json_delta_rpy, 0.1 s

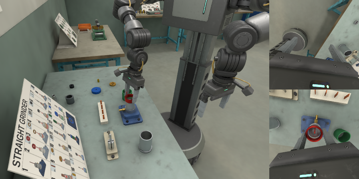R 581 -11 115, 17 -3 -99, -18 -98 0, 55. L 482 338 183, 0 -1 -100, 94 -34 0, 110. Base. Camera 1065 455 607, -62 -56 -55, -68 73 2

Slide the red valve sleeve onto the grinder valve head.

{"right": {"position": {"x": 0.1, "y": 0.1, "z": -2.0}, "grip": 0.46}}
